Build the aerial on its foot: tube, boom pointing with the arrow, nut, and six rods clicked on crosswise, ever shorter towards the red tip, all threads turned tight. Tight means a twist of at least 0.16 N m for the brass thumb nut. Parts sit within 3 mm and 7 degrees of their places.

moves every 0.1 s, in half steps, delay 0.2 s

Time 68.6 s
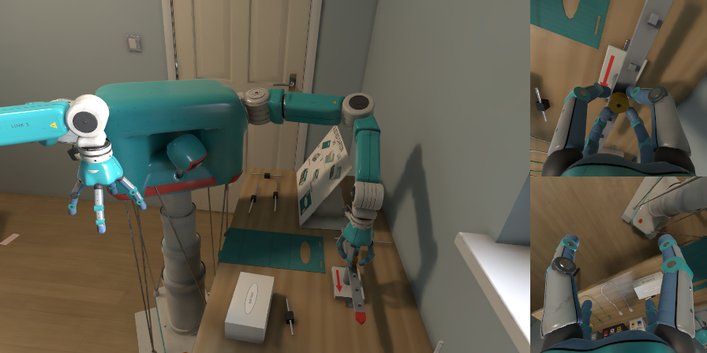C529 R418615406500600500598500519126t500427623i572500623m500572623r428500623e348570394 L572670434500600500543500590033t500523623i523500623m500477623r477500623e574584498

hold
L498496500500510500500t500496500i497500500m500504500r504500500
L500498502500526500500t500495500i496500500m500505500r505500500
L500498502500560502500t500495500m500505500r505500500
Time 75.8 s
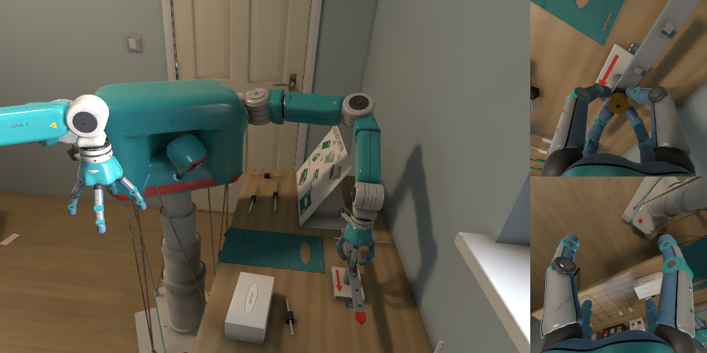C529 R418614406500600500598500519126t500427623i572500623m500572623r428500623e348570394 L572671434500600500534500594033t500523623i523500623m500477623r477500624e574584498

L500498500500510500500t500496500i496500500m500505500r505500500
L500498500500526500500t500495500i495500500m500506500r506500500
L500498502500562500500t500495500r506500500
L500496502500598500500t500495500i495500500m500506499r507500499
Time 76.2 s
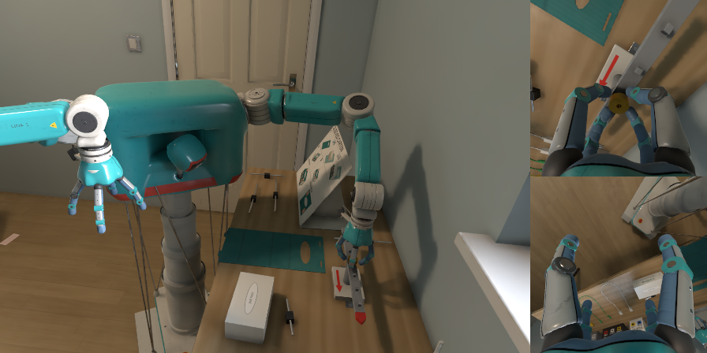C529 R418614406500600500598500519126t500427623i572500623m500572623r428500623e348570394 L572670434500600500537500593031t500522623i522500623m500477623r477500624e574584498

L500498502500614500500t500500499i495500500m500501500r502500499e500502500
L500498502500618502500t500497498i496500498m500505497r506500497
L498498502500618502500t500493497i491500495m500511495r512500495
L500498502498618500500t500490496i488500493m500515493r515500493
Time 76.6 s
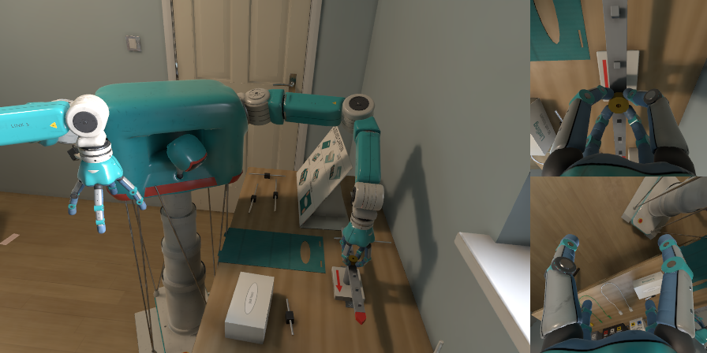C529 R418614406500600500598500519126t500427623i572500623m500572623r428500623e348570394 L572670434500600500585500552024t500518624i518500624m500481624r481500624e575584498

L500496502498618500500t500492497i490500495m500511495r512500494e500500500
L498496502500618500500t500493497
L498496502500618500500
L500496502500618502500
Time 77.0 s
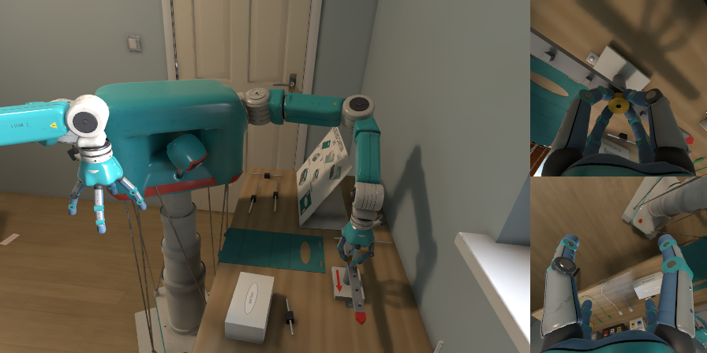C529 R418615406500600500598500519126t500427623i572500623m500572623r428500623e348570394 L572671434500600500594500466022t500517623i517500623m500483623r482500624e575585499

L500496502500618502500
L498496502500618500500e500500502
L498496502500618500500
L498496502500618502500
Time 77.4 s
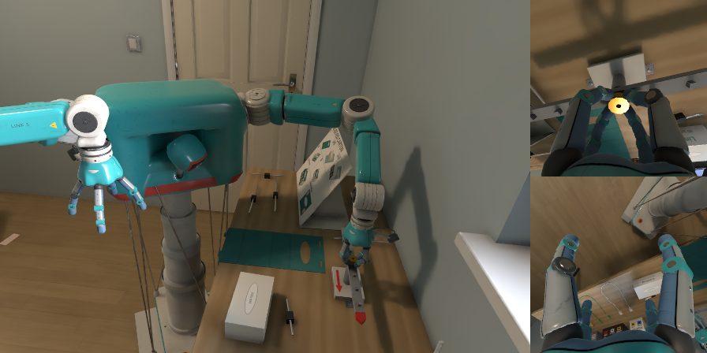C529 R418614406500600500598500519126t500427623i572500623m500572623r428500623e348570394 L572671434500600500532500405022t500517623i517500623m500483623r482500623e575586499

L500496502500618502500
L500496502498618500500e502500500
Re498508498 L498496502498618500500r511500495
L500496502500618500500
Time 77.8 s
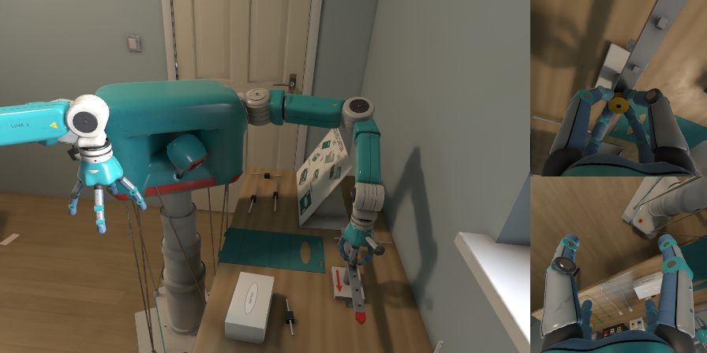C529 R418614406500600500598500519126t500427623i572500623m500572623r428500623e348570394 L572671434500600500447500415022t500518623i518500623m500483623r483500623e575587499

L500496502500618502500
L498496502500618502500
L498496502500616500500e500498500
L498496502500616500500
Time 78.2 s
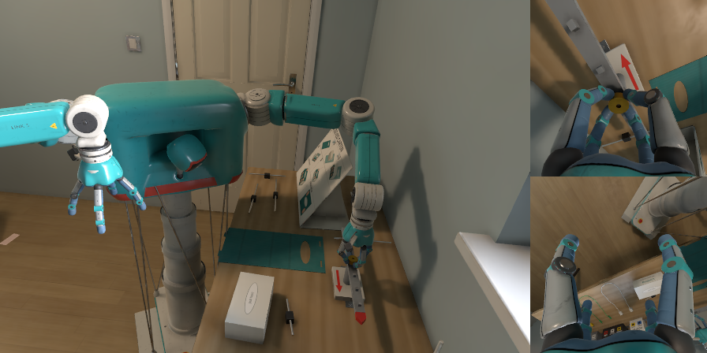C529 R418615406500600500598500519126t500427623i572500623m500572623r428500623e348571394 L572671434500600500401500489022t500517623i518500623m500483623r483500623e575588500

L500496502500618500500
L500496502500620502500
L500496502500618502500
L498496502500610500500e500496500
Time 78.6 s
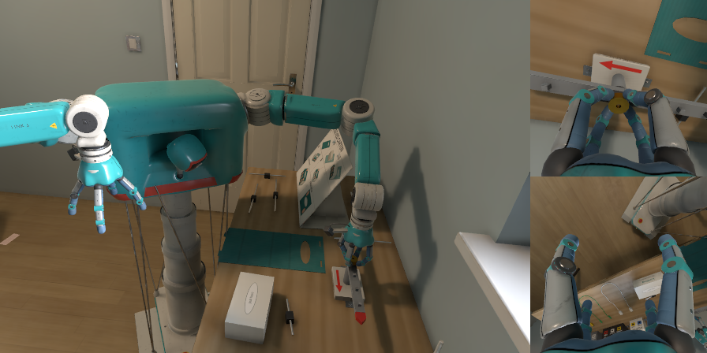C529 R418614406500600500598500519126t500427623i572500623m500572623r428500623e348571394 L572671434500600500429500570022t500517623i518500623m500482623r482500623e575588500

L498496502500568500500
L500496502500524500500
hold
hold
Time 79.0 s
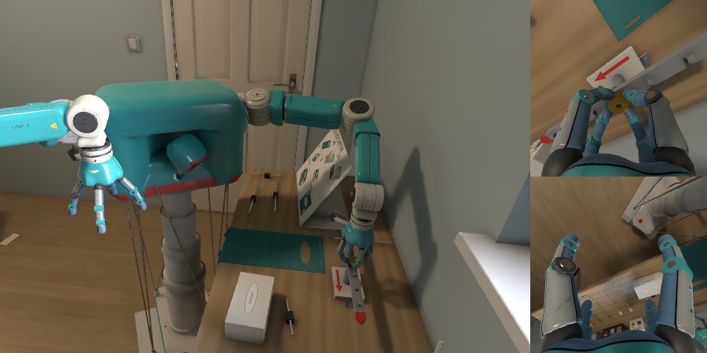C529 R418615406500600500598500519126t500427623i572500623m500572623r428500623e348571394 L572671434500600500494500600022t500517623i517500623m500482623r482500623e575588500

L498496502500494500500t500495498i492500497m500508497r509500497
L498496502500480500500t500498499i497500499m500503499r503500499
L500496502500446500500t500501500i501500500m500499500r499500500
L500498502500410500500t500502500i502500500m500498500r498500500
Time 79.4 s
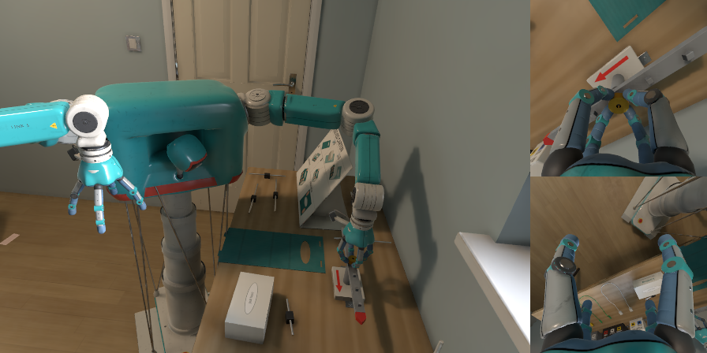C529 R418614406500600500598500519126t500427623i572500623m500572623r428500623e348571394 L572671434500600500495500600022t500517623i517500623m500482623r482500623e575588500

L500498502500392498500t500503500i503500500m500497500r497500500
L500498502500390498500t500504500i504500500m500497500r497500500
L500496502500390500500m500497500e500490498
L500496502500390500500r498500500
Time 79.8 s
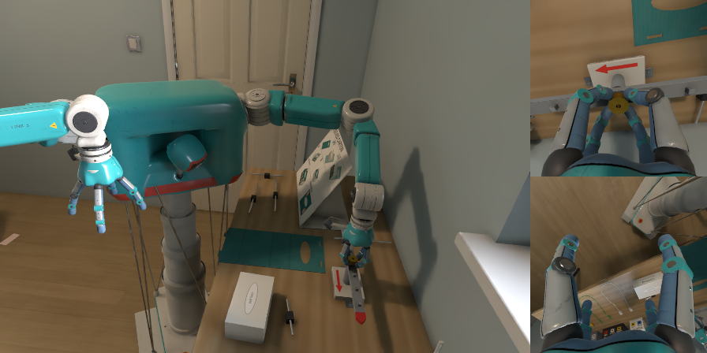C529 R418614406500600500598500519126t500427623i572500623m500572623r428500623e348571394 L572671434500600500440500580027t500520623i520500623m500480623r480500624e575588500

L500496500500390498500
L498498502500390498500r499500499
L500498502500390500500
L500498502500390500500
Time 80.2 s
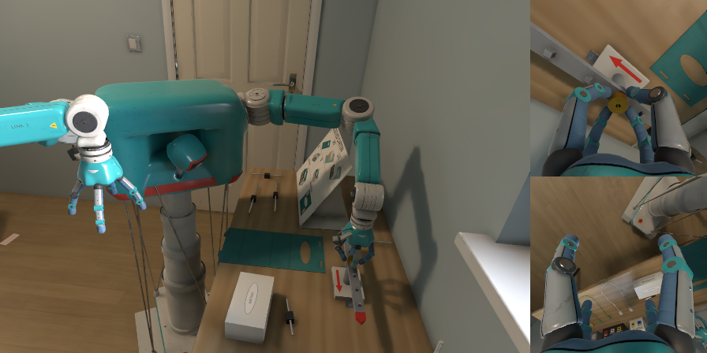C529 R418614406500600500598500519126t500427623i572500623m500572623r428500623e348571394 L572671434500600500400500509033t500523623i523500623m500477624r477500624e575587499

L500496500500390498500
L500496500500390498500e500494498
L500496502500390500500
L500498502500390500500
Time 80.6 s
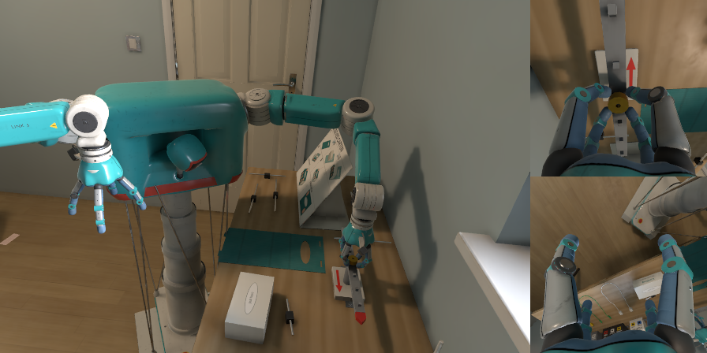C529 R418614406500600500598500519126t500427623i572500623m500572623r428500623e348571394 L572671434500600500426500432033t500523623i523500623m500477624r477500623e575587499

L500498502500390498500
Re500502500 L498498502500390498500e499494496
L498498502500390498500
L500496502500390500500
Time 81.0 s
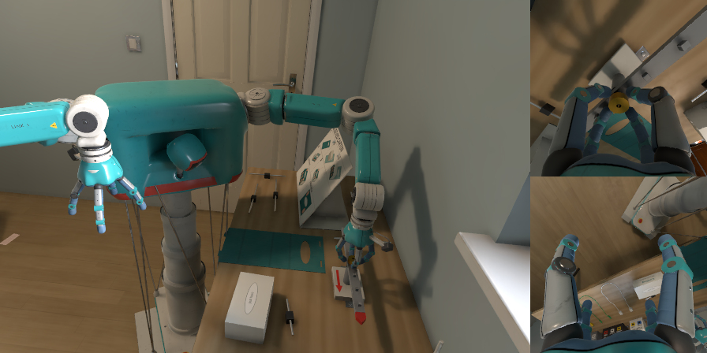C529 R418615406500600500598500519126t500427623i572500623m500572623r428500623e348571394 L572671434500600500501500400033t500523623i523500623m500477624r477500623e575587499

L500496502500390500500
L500498500500390500500
L500498500500390498500
L500496502500390498500e497490493
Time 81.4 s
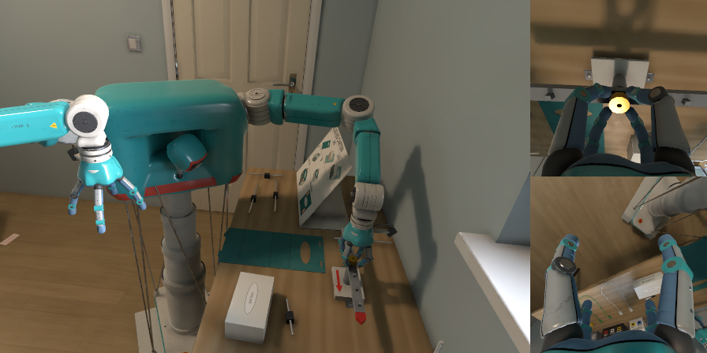C529 R418614406500600500598500519126t500427623i572500623m500572623r428500623e348571394 L572671434500600500575500434033t500523623i523500623m500477624r477500623e575586499

L498496502500390500500
L500496502500390500500
L500498502500390500500
L500498502500390500500
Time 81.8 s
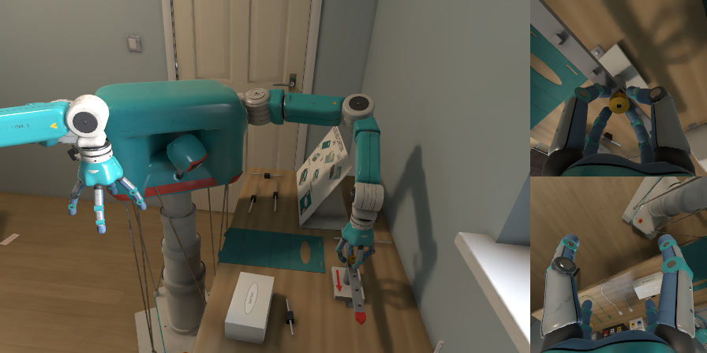C529 R418615406500600500598500519126t500427623i572500623m500572623r428500623e348571394 L572671434500600500599500511033t500523623i523500623m500477624r477500623e574584498

L500498502500390500500
L500498502500398498500
L500498502500436498500
hold
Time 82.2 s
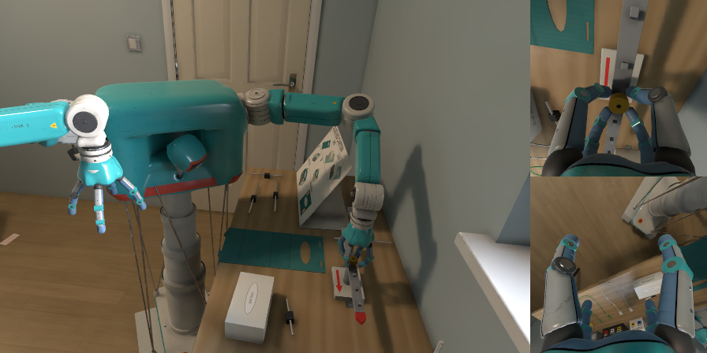C529 R418614406500600500598500519126t500427623i572500623m500572623r428500623e348571394 L572671434500600500559500581033t500523623i523500623m500477624r477500623e575584498

L500496500
hold
hold
hold
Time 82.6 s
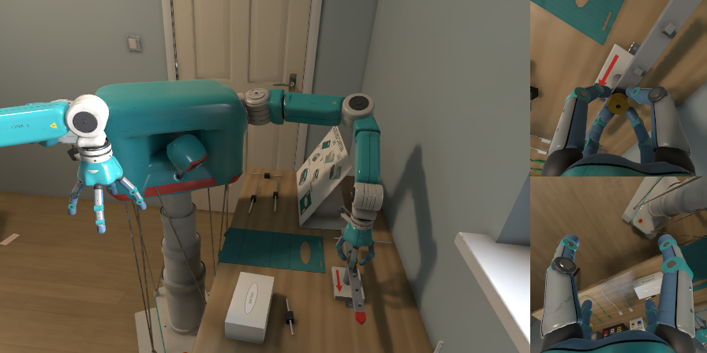C529 R418614406500600500598500519126t500427623i572500623m500572623r428500623e348571394 L572671434500600500534500594033t500523623i523500623m500477624r477500623e574584498

L498498502500510502500t500495500i495500500m500506500r504500500
L498498502500524502500
L500498502500558500500t500495500i495500500m500506499r504500500e499498496
L500496502500592500500t500495500i495500500m500506499r505500500
L500496502500606500500t500499500i497500500m500502499
